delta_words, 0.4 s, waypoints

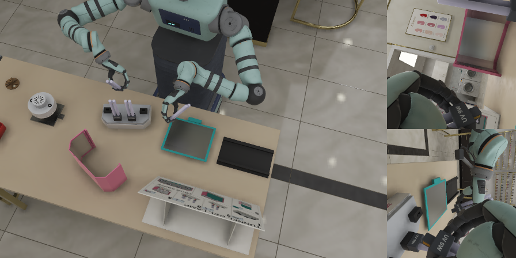R -271 1234 796, -2 77 -64, 99 -6 -10, 27, tips 13 19 104, 19 59 105, 5 59 105. L -59 1274 679, 3 70 -71, 68 50 53, 27, tips 13 -19 104, 20 -58 105, 6 -58 105. Base. Camera 1406, 2 90 44, 100 -2 0

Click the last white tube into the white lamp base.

R left 43 down 18 near 8 tipnear 14 ccw 2 tipleft 3 close 15t501520495i499491497m500491497 L left 64 up 6 away 52 tipnear 3 cw 18 tipright 18 close 15t501481495i499509498m499510496 B500500500
